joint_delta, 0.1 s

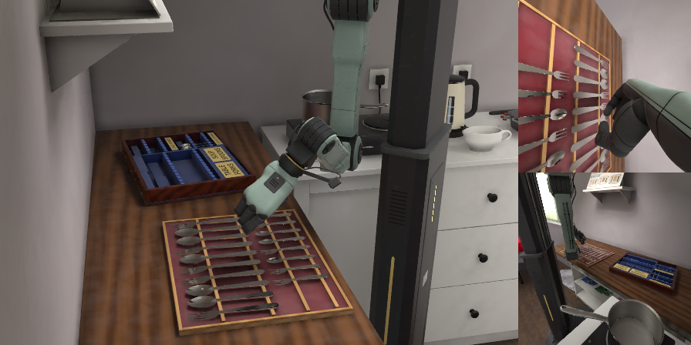R joints -100 -2 124 -35 -96 -8, 143 407 111, 52 -19 -83, 14 98 -14, 5, tips 22 39 129, 24 74 131, 8 52 89, -13 48 79. Torso joints 754. Base. Camera -508 1581 813, 44 -81 -39, -88 -48 0

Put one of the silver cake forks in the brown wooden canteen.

R463521488548509499499t501500500i500500500m500500500r500500499 B500500500
